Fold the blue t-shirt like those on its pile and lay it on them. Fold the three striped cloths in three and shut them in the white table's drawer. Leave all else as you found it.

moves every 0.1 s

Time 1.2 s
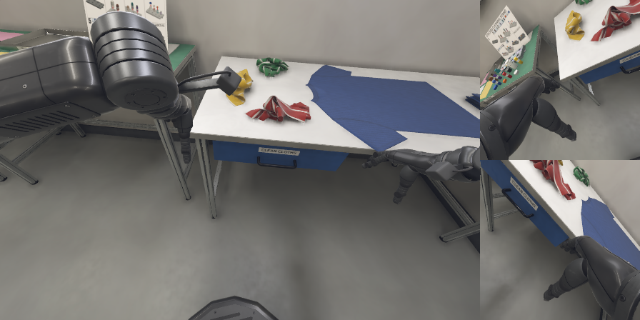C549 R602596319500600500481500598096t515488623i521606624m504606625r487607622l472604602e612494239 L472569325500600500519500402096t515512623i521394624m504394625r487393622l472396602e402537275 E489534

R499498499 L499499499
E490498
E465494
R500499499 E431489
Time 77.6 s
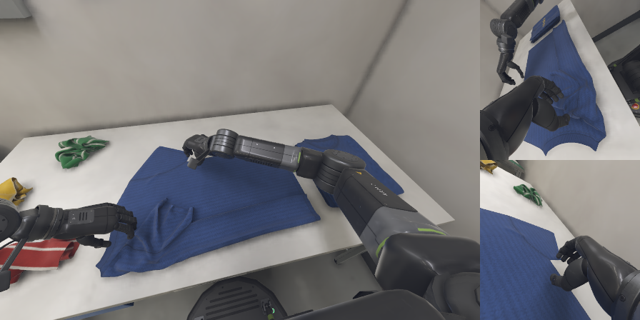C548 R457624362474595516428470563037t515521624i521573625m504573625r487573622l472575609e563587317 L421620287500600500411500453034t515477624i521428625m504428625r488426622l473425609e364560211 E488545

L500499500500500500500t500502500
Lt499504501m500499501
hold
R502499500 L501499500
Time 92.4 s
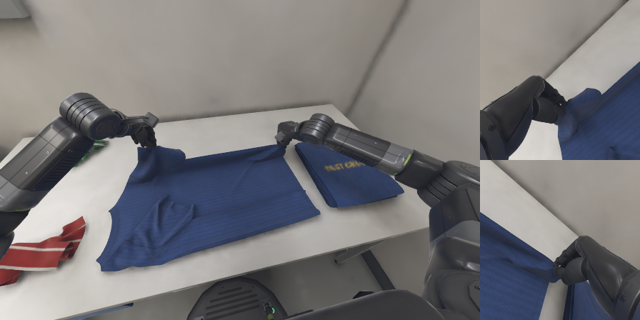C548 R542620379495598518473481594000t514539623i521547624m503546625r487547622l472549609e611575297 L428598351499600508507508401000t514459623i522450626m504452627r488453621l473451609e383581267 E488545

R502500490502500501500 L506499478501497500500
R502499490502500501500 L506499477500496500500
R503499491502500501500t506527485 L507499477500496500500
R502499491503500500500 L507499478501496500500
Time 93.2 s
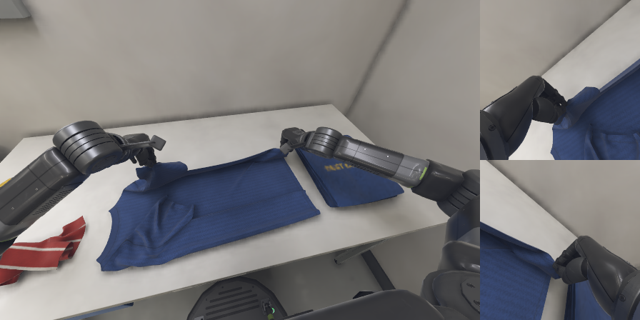C548 R544621372493597525473474593000t513543622i521545624m502547625r487547622l472549609e617574290 L434600334498599510518511402000t514459623i522450626m504452627r488453621l473451609e380584261 E488545

R502502491502500500500 L506507479501497500500
R502503491502500501500 L506507478501496500500e498503494
R502503491503500501500 L506507478501496500500
R502502492 L506508480500496500500
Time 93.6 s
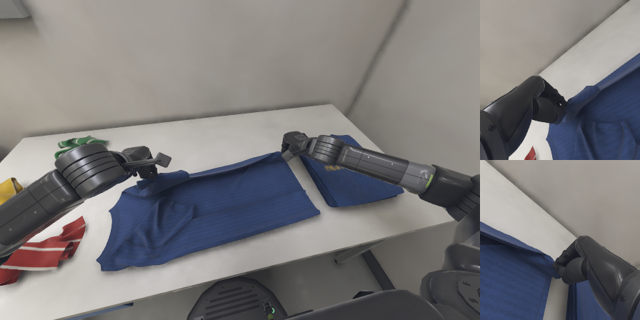C548 R545622369492596528474470592000t513543622i521545624m502547625r487547622l472549609e619574288 L436603325497599512524512404000t514459623i522450626m504452627r488453621l473451609e379586258 E488545

R502503492502500500500 L505511481500496500500
R502504493502500501500 L504513483501496501500
R502506492502500501500 L504514483501496501500
R501505492502500501500 L505514483500497500500
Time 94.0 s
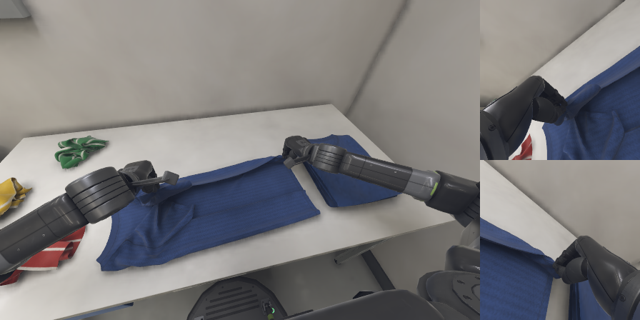C548 R545625366491595531474468591000t513543622i521545624m502547625r487547622l472549609e621574285 L438609318496599513529514405000t514458623i522450625m504452627r488453621l473451609e380590255 E488545

R501505493502500500500 L505514483500497500500
R502505494503500500500 L504515484501496500500
R501506494 L504516485501496500500
R501506494502500501500 L503517486500496501500
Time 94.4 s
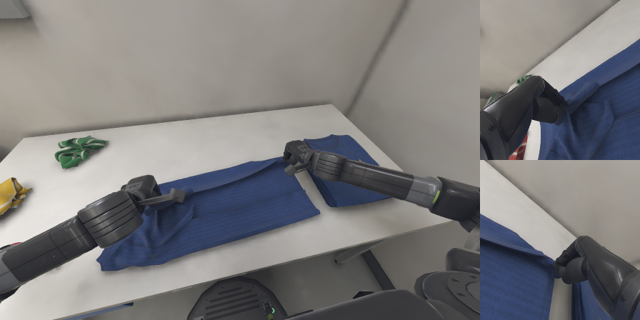C548 R546627364490594534474465590000t513543622i521545624m502547625r487547622l472549609e622575283 L440616311495599514534515407000t514458623i522450625m504452627r488453621l473451609e381594252 E488545

R501506495502500501500 L503518487500497501500
R501507495502500501500 L502519489501496500500
R500507496502500500500 L502519490501496500500e502508492
R500507496502500500500 L502519490501497500500
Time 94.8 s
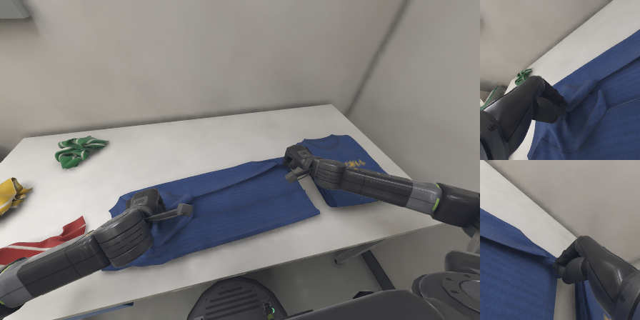C548 R547631362489592537474462589000t513543622i521545624m502547625r487547622l472549609e622576281 L442624307494599515539516409000t514458623i522450625m504452627r488453621l473451609e382599249 E488545

R500505497502500500500 L502515491500497501500
R500504497 L501511494500498500500
L500505497500499500500
hold
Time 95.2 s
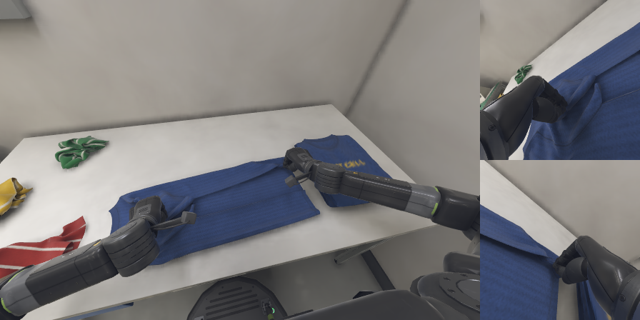C548 R547632361489592538474460588000t513543622i521545624m502547625r487547622l472549609e623577280 L442628305493599515541516410000t514458623i522450625m504452627r488453621l473451609e383601247 E488545

hold
L500500500
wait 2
L499500501
R500500501
L499500501
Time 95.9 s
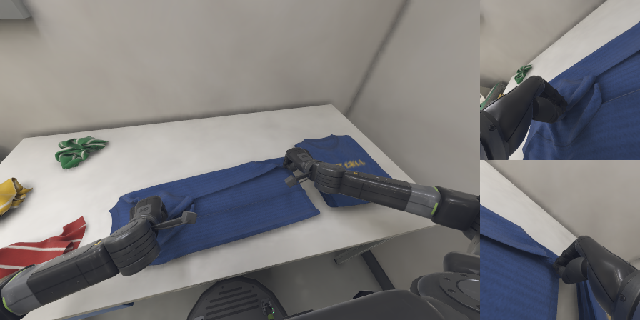C548 R547632362489592538474460588000t513543622i521545624m502547625r487547622l472549609e623577280 L442629305493599514541516410000t514458623i522450625m504452627r488453621l473451609e383601247 E488545

hold
hold
hold
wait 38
R499500499498500500500 L500500499
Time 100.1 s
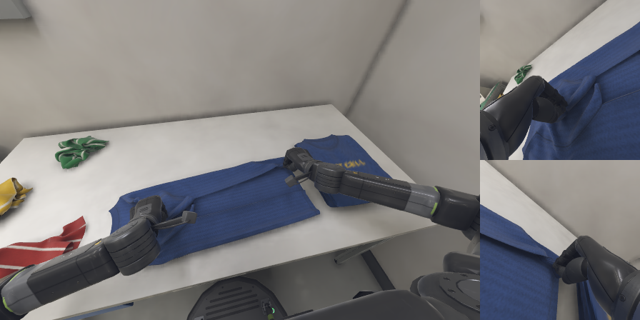C548 R547632362489592538474461588000t513543622i521545624m502547625r487547622l472549609e623577280 L442629305493599514541516410000t514458623i522450625m504452627r488453621l473451609e383601247 E488545

R499500497495500499500 L500501498
R500501496492500498500 L500502497
R500502496490500497500 L500503497
R500503496489500496500 L500504497
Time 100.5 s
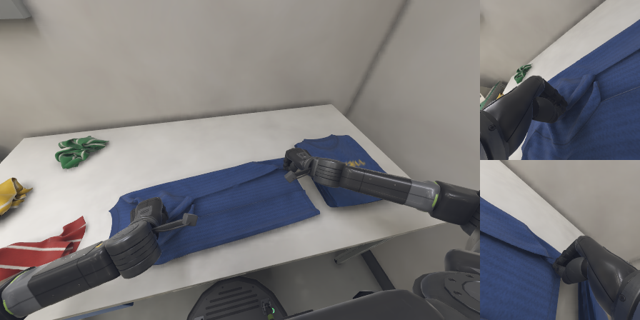C548 R547634360492596526474473593000t513543622i521545624m502547625r487547622l472549609e622576282 L442630304493599515541516410000t514458623i522450625m504452627r488453621l473451609e384602246 E488545

R500503496489500497500 L500504497
R500502496491500498500 L500503497
R500501497494500498500
R500500499497500498500 L499500499
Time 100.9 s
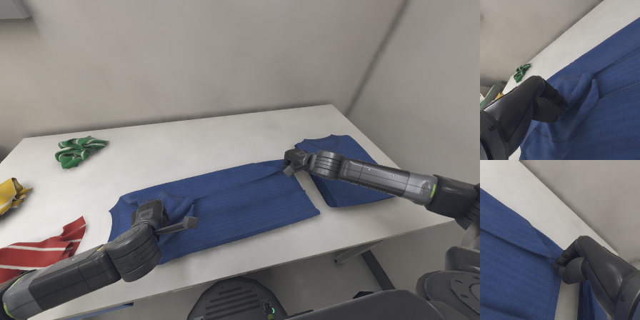C548 R547635358495599515473484595000t513543622i521545624m502547625r487547622l472549609e621575284 L442631303493599514541516410000t514458623i522450625m504452627r488453621l473451609e384602245 E488545

hold
hold
R500499499
hold
Rt506526487i497483491 Lt505470484i497521490m501512493
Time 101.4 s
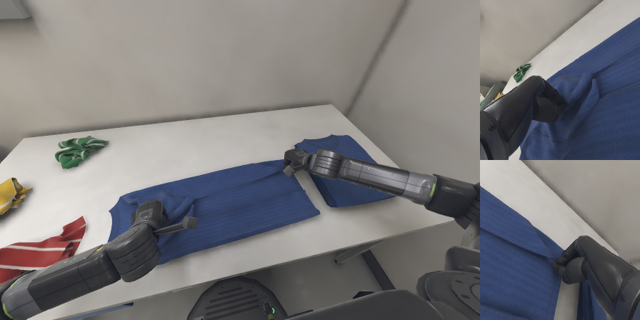C548 R548635358496599515473485595000t513543622i521545624m502547625r487547622l472549609e621575284 L442631303493599514541516410000t514458623i522450625m504452627r488453621l473451609e384602245 E488545

Rt504516493i499493497m502498498r499507501l498507501 Lt504482491i498511495m500503496r499493502l498494501
Rt502494501i500513502m501514501r499520502l498517502 Lt502505499i499491500m500489499r499486501l497482501
Rt501477503i500523502m500522501r499528501l500524500 Lt501521502i499481500m500478499r499478500l499475500
Rt501472503i500525501m501523500r500520500 Lt501525502i499478500m501475500r501483500l501482499
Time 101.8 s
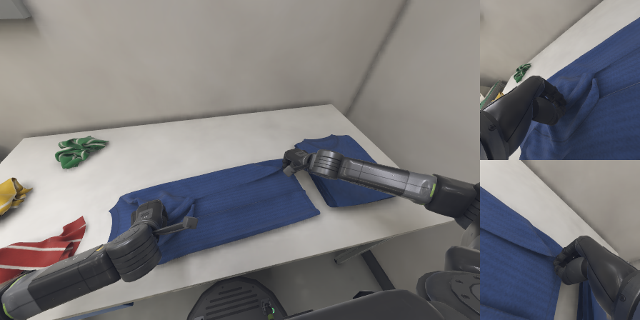C548 R548635358496599515473485595007t514536623i522557626m503560626r486566624l470565611e621575284 L442631303493599514541516410008t515464623i521442625m504440626r487438622l470434610e383602245 E488545

Rt501481501i499516499m501516499r501510498l501508499 Li500482500m500484500r501491499l501491499
Rt500494500i499509499m501507499l501506499 Lt500507500m500494499r501493499l502495499
Li500497499
Lr500496500l501498500
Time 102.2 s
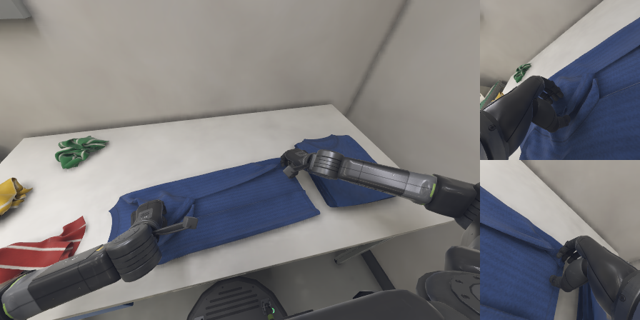C548 R548635358496599515473485595041t515518624i521574625m504575625r487576622l472576609e621575284 L442631303493599514541516410042t515482624i521425625m504424625r488427621l472424609e383602245 E488545

hold
Ri500501500
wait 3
Ri501501501
hold
hold
Ri500499500
hold
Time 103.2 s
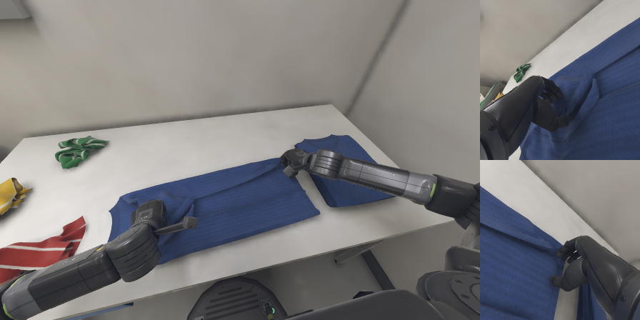C548 R548635358496599515473485595042t515518624i522575626m504575625r487576622l472578609e621575284 L442631303493599514541516410042t515482624i521425625m504424625r488425621l473422609e383602245 E488545

R500499499499500500500 L500498500
R500500498497500499500 L499496501499501499500
R500501496494500498500 L499493503497502498500
R500501494491500498500 L498490504496502498500
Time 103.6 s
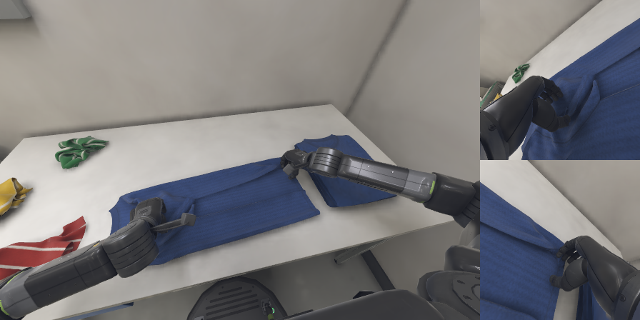C548 R548636356498600508473491596042t515518624i522575626m504575625r487576622l472578609e620575285 L442629304495599512540513409042t515482624i521425625m504424625r488425621l473422609e383601246 E488545

R500501492490500497500 L498488505495503498500
R501501492490500497500 L497488505495503498500
R501501491492500498500 L495488506496504498500
R502500490 L492488506497506499500
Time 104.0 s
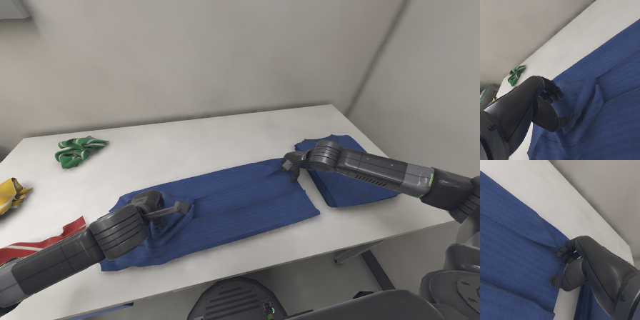C548 R548636353501600496472504596042t515518624i522575626m504575625r487576622l472578609e619574287 L441625306498600506536506407042t515482624i521425625m504424625r488425621l473422609e381598248 E488545

R503499489 L488488506498507500500
R503499489 L487489505499507500500
R502499489m500500501 L487489506499507499500e485480491
R503500489 L486489506499508499500
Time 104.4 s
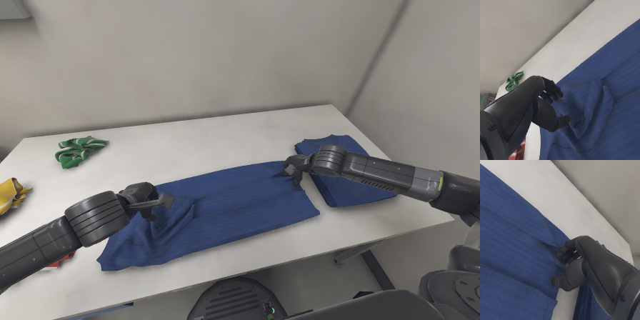C548 R550636348501600496472504596042t515518624i522575626m504576626r487576622l472578609e622573284 L436620309499600503525504403042t515482624i521425625m504424625r488425621l473422609e376591245 E488545

R503500489499500500500 L486489506499508500500
R503500488m500499500 L487490506499508500500
R503499488 L487489507499507499500
R502500489 L487489506499507499500
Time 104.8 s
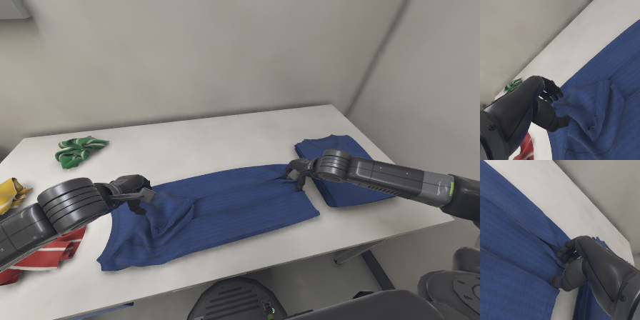C548 R551636344501600495472505596042t515518624i522575626m504576626r487576622l472578609e624571282 L431616311499600502515502401042t515482624i521425625m504424625r488425621l473422609e371584241 E488545

R502497490 L485490506499509500500
R502492493500500500500 L480491507499512500500
R500486495501500500500 L476491508500514500500
R499483497502500500500 L474491508500515500500
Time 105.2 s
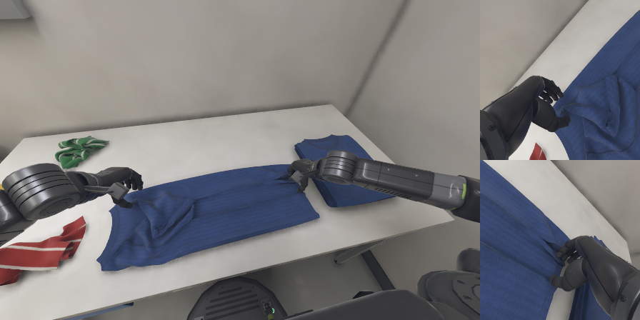C548 R552632340501600496473504596042t515518624i522575626m504575626r487576622l472578609e625569279 L422612315499600501495501400042t515482624i521424625m504424625r488425621l473422609e367577234 E488545

R499482497 L473491508500516500500
R500482497501500500500 L473491508500516500500
R500482497502500501500 L473491508500516500500
R500482497 L473491508500516500500
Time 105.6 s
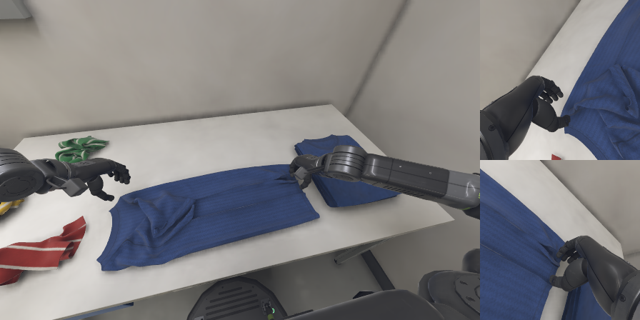C548 R552625339500600499473501596042t515518624i522575626m504575626r487576622l472578609e627566278 L410608318500600500472500404042t515482624i521425625m504424625r488425621l473422609e365570228 E488545

R500484497 L475492507501515500500
R500488498501500500500 L481494506501512500500
R500492499 L488496504500508500500
hold
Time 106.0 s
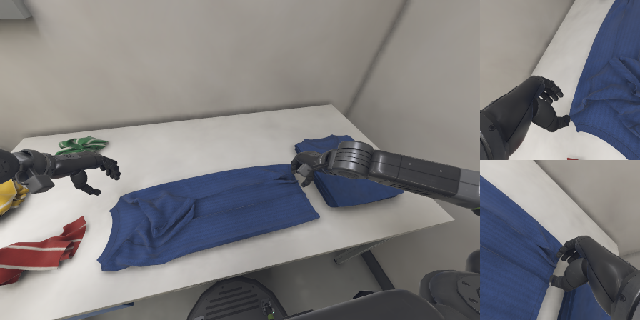C548 R552621339500600500473500596042t515518624i522575626m504575626r487576622l472578609e628564276 L403606320500600501457501410042t515482624i521424625m504424625r488425621l473422609e364569227 E488545

L499499500
hold
hold
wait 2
B499492500
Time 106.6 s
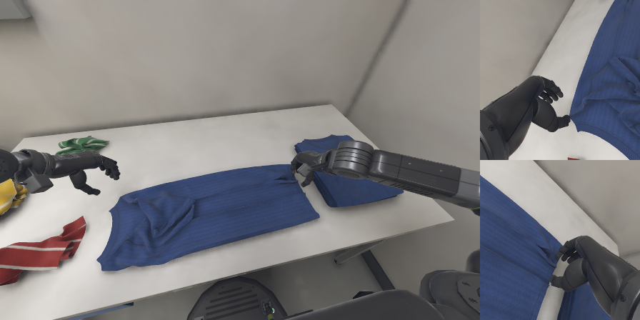C548 R552621339500600500473500596042t515518624i522575626m504575626r487576622l472578609e628564277 L403606320500600501457501410042t515482624i521425625m504424625r488425621l473422609e364569227 E488545

B497479500
R503500500 B495464500
B494453500
B493448499
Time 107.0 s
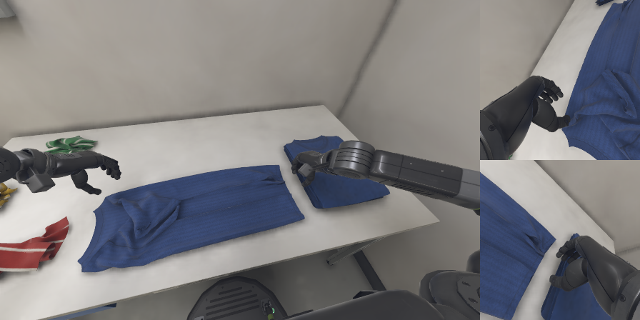C548 R553621339500600500473500596042t515518624i522575626m504575626r487576622l472578609e629564276 L404606321500600501457501410042t515482624i521425625m504424625r488425621l473422609e366569228 E488545

B493450499
B494458500
B496472501
B498487500
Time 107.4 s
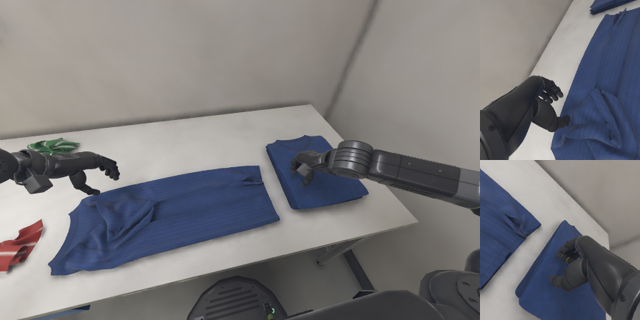C548 R550621338499600500472500596042t515518624i522575626m504575626r487576622l472578609e625564277 L402606320499600501457500410042t515482624i521424625m504424625r488425621l473422609e361569227 E488545

hold
hold
hold
hold
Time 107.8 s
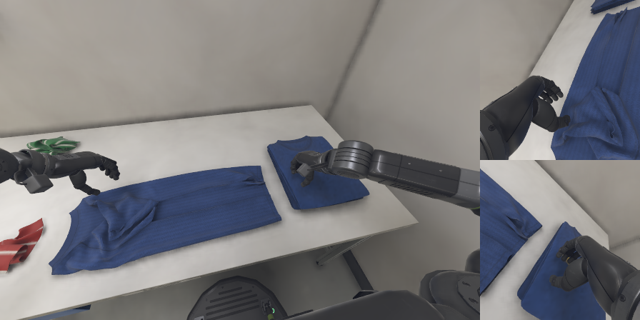C548 R552620339500600500473500596042t515518624i522575626m504575626r487576622l472578609e629564277 L403606320500600501457501410042t515482624i521424625m504424625r488425621l473422609e365569227 E488545

hold
hold
hold
hold
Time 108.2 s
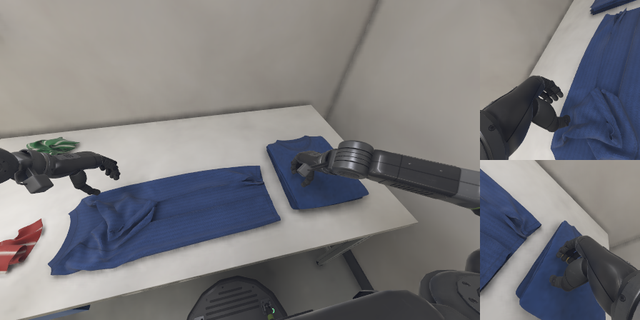C548 R552621338500600500473500596042t515518624i522575626m504575626r487576622l472578609e628564276 L403606320500600501457500410042t515482624i521425625m504424625r488425621l473422609e364569227 E488545

R498499498500497500500t500499500i499501500m500502500r500501500l500501500 L509501503500502500500t500502500i500498500m500498500r500497500l500497500
R496500496500493500500t500497500i499503500m500503500r500502500l500503500 L520502506500504500500
R495501494500489500500 L532504510500507500500l500498500
R493501493500485500500 L540505513500509500500
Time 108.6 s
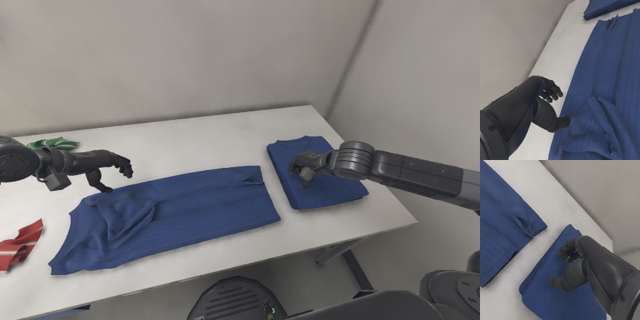C548 R550621337500600500461500592047t515516624i521578626m504578626r487578622l472580609e628564276 L413608324500600501451501413046t515483624i521423625m504422625r488422621l473420609e366572233 E488545

R492500492500484500500 L544506514500510500500
R492500492500484500500 L543505514500509500500
R492500491500484500500 L543506514500509500500
R492500491500484500500 L544506514500510500500
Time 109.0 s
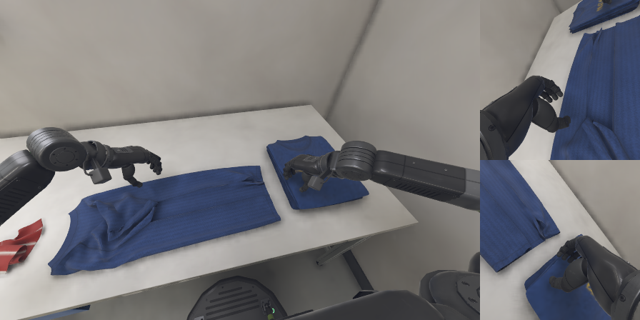C548 R546621333500600500440500580047t515516624i521578626m504578626r487578622l472580609e629563275 L432610330500600500439500421046t515484624i521423625m504422625r488422621l473420609e372579248 E488545

R492500491500484501500 L544506513500510500500
R491500491500484501500 L544505514500509500500
R491500491500484500500 L544505513500509500500
R491500491500484500500 L543506513501509500500e524505530
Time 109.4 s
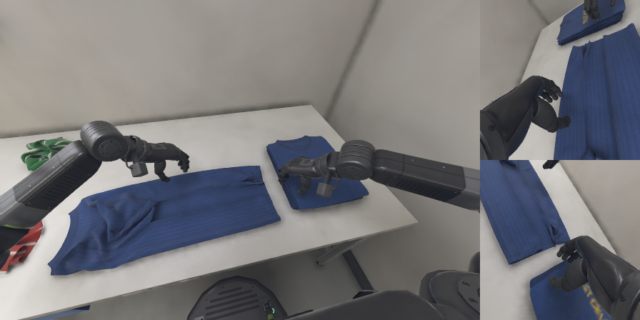C548 R543622329500600500423500563047t515516624i521578626m504578626r487578622l472580609e628563275 L451613336500600500428499430046t515484624i521423625m504422625r488422621l473420609e381585262 E488545

R491500491500484500500 L543506513501510499500
R492500491500484500500 L542505513500510499500
R492501491500484500500 L543505513500509500500
R491500491500485500500 L543505514501509500500
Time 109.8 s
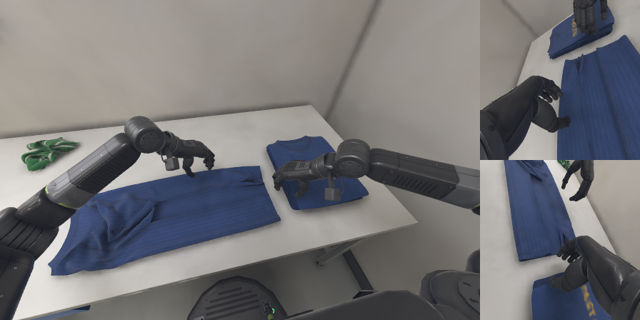C548 R539623326500600500410500543047t515516624i521578626m504578626r487578622l472580609e627564276 L469616342500600499419499441046t515484624i521423625m504422625r488422621l473420609e394587275 E488545

R491500490499484500500 L543506513501510500500
R491500490500484500500 L543505513500510499500
R491500491500484500500 L542505513500509499500
R491500491500484500500 L542505513501509500500
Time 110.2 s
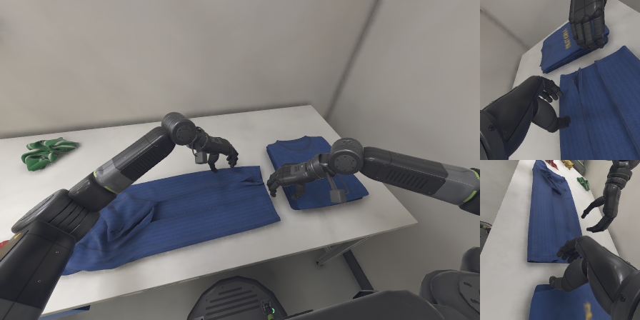C548 R535623322500600500402500521047t515516624i521578626m504578626r487578622l472580609e626566279 L488619348500600499411500454046t515484624i521423625m504422625r488422621l473420609e409587285 E488545

R491500491500485500500 L542505512501509500500
R491501491500485500500 L540506511501509500500
R493505492500488500500 L533509508501507500500
R494508494500490500500 L526512505501505499500
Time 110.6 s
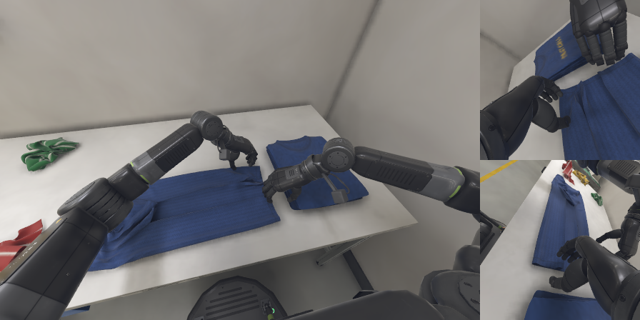C548 R533624319500600500400500503047t515516624i521578626m504578626r487578622l472580609e623569282 L502622352500600500407499464046t515484624i521423625m504422625r488422621l473420609e425586292 E488545

R494510494500491500500 L522513504500504499500
R494510494500492500500 L522513504500504500500e524499506
R495510495500492500500e495504506 L523513504501505500500e522494506
R495510495500492500500 L522513503501505500500e522492506
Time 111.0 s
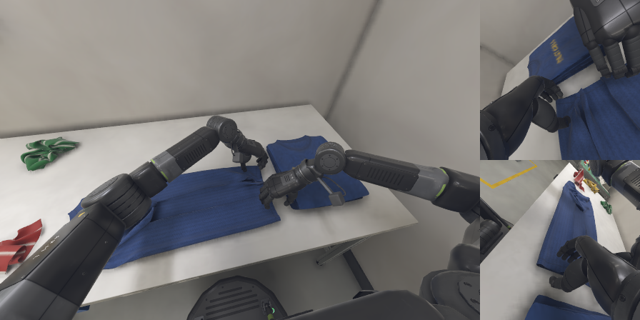C548 R530629317500600500401500488047t515516624i521578626m504578626r487578622l472580609e621572285 L514629355500600500404500471046t515484624i521423625m504422625r488422621l473420609e435586294 E488545

R495507496500493500500 L517509503e518493504
R497506496500495500500 L511507502500502499500e514495503
L506503500
R498500498 L502500499
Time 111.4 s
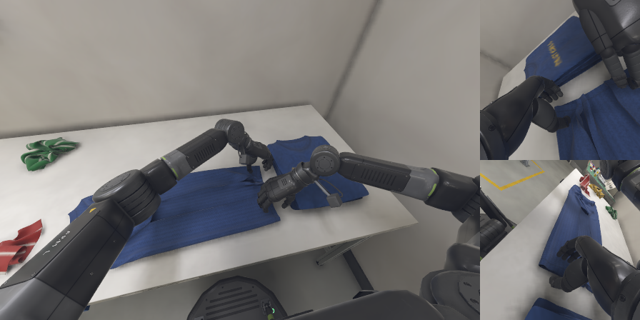C548 R529632316500600500402500482047t515516624i521578626m504578626r487578622l472580609e619573286 L518632355500600499403500474046t515484624i521423625m504422625r488422621l473420609e441583296 E488545

hold
R499499499
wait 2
L499498499
L498498499
hold
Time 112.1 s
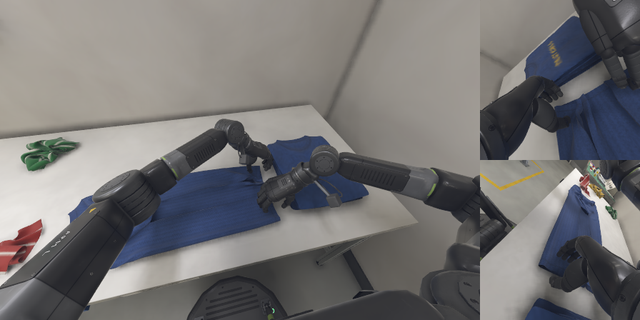C548 R529632316500600500402499482047t515516624i521578626m504578626r487578622l472580609e619573287 L518632356500600499404500474046t515484624i521423625m504422625r488422621l473420609e441583296 E488545

hold
hold
R499501498500499501500 L500501500500501502500
R499504498500499502500 L500504501500501503500e508493503
R499508498499498504500 L500507503499501504500e512491504
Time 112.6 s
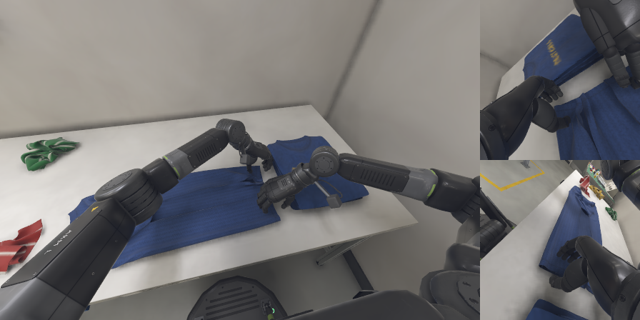C548 R529633316498600500402498481047t515516624i521578626m504578626r487578622l472580609e619574286 L518633356498600499403498475046t515484624i521423625m504422625r488422621l473420609e442582296 E488545

R498510498499498505500 L500509505499501504500e516491503
R498509498500498503500 L500509503499501503500e513494502
R499507498500499501500 L499507501e507497501
R499506499 L498506499e503499500
